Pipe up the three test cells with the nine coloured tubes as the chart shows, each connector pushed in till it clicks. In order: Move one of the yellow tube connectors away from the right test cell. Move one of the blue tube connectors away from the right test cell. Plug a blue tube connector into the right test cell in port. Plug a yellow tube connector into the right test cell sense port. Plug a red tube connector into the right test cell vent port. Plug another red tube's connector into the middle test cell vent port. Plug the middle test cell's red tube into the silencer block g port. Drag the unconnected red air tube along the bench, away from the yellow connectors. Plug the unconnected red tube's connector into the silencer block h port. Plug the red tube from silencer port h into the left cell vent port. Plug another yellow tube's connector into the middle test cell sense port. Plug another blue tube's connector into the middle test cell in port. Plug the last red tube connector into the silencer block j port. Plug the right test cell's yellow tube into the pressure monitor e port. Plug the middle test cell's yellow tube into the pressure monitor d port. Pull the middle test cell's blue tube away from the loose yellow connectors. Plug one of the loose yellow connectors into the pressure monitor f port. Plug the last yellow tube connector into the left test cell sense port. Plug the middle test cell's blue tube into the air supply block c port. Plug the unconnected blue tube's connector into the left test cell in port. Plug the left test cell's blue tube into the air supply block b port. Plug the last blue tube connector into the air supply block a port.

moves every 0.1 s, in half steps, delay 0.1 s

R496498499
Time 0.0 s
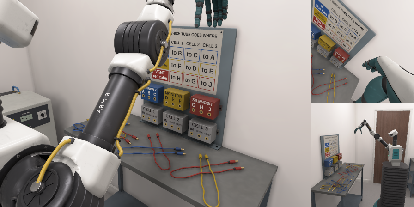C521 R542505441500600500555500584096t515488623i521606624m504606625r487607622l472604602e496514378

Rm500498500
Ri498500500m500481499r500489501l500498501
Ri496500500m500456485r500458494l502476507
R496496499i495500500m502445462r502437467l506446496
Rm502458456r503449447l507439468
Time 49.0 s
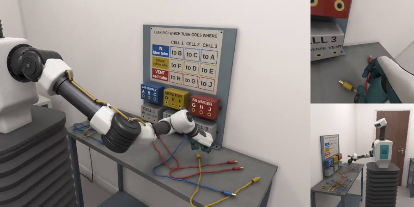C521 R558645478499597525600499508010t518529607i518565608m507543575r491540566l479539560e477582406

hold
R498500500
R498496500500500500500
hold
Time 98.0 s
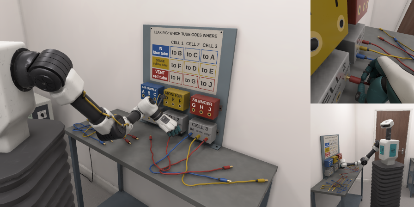C521 R531648527532587537574501432002t518534606i519557608m506544573r490540564l478539558e460604454

Rt501510495i502490495m500500497r500500497
Rt500509496m500500497r500500497l501501497
Rm500500497r500500497
Ri500489493m500500497r500500497l500500498
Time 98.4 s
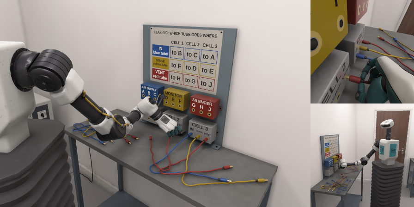C521 R531648526532587537574501432001t518535606i521558609m506544569r490540561l479540555e460604454

Rm500500497r500501497l500500498
R498494502
R501494504t502508496m500500497r500501498l500501498
R503494508
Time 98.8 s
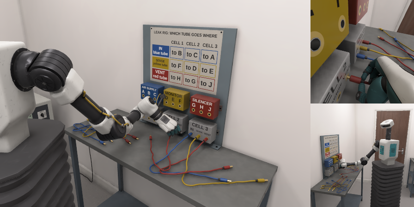C521 R531648527532587537574501432001t517535606i518557609m506544566r490541558l479540553e460603455

R506492511
R506492511m500501498r500501499l500501499
R506492513
R504492516
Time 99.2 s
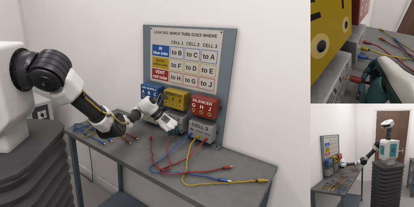C521 R532647528532588536573501432001t517535606i518557608m506545563r490542557l478541551e460602457

R504494516r499501499
hold
hold
hold
R501494504t501504499i501495498
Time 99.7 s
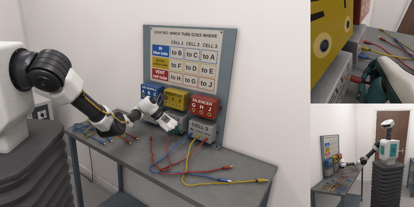C521 R532648528532587536573501432001t517535606i519557608m506545563r489542556l478542551e460602458

R498496498t500499500i500499500
R497496496t500498500i500502500
Rt500495501i500504500
R498496500t500494501i499508500m500499503r500499502l500499501
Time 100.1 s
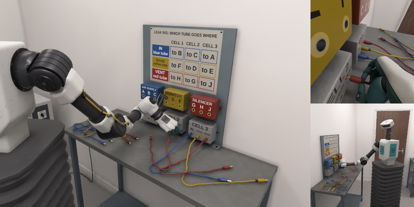C521 R532648528532587537574501432006t517531606i518560608m506545563r489542556l478542551e460603456

Rt500497500i499507500m500499507r501497503l500499503
Rm500498507r500498506
Rt501501500i500501500m500499507r500499504l501498506
Ri500499500m500500505r500500503l501500503
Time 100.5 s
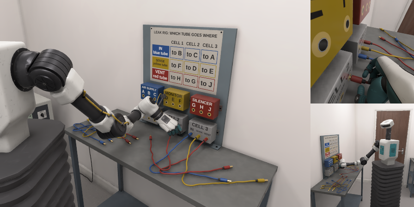C521 R532648528532587537574501432009t517530606i517565608m506543570r490540561l478540555e460603456

Rr500500502l500501503
Rr500500502l500500502
R497496496r500500502l500500502
Rm500500501r500500502
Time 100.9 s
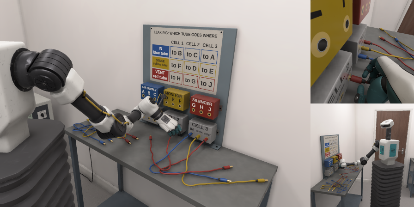C521 R532648528532587537574501432009t518530607i518564608m507543573r490540564l478540558e460603456

R499496496r500500502l501499501
hold
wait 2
R496494499
R495494497
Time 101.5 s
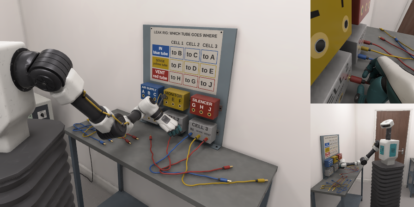C521 R532648528532587537574501432009t518530607i518564608m507543574r490540566l479539559e460603456

R495494497
hold
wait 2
Rt500505500i501495500
hold
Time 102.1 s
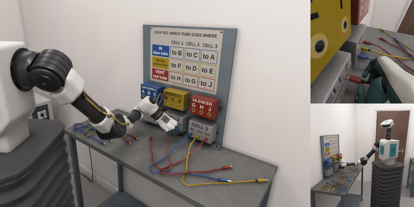C521 R531647528532587537574501432008t518530607i518564608m507543574r490540566l479539559e460603456

Ri501495500
Ri500495500
Ri500495500
Rt500497499i500499499
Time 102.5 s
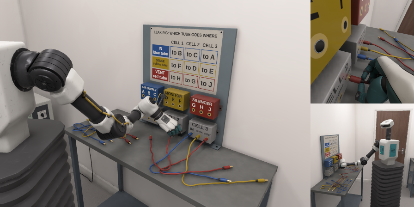C521 R531647528532587537574501432001t518535607i518558608m507543574r490540566l479539559e460603456

Rt500501498i501497497m500500499r500501499l500500499
Rt500505497i501494496m500500497r500500497l500500497
Rt501508496i502492495r500500497l501500497
Rm500500497r500500497
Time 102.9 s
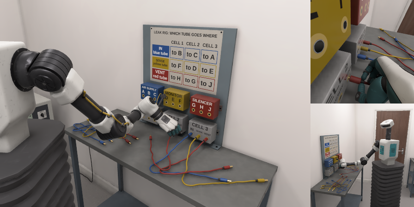C521 R531647528532587537574501432001t517534606i518558608m507543572r490540564l479539558e460603456

Rt501509496i502490495m500500497r500500497l501501497
Rm500500497
Rm500500497r500500497l500500498
Rm500500497r500501497l500500498
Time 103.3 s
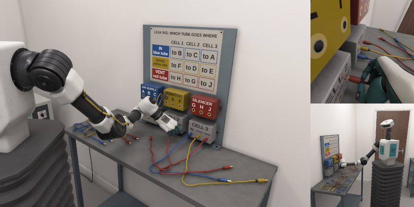C521 R531647527532587537574501432001t518534606i519557608m507543569r490540561l479540554e460603456

hold
Rm500500497r500501498l500501498
R498496500
R498496502
R499496506m500501498r499501499l500501499
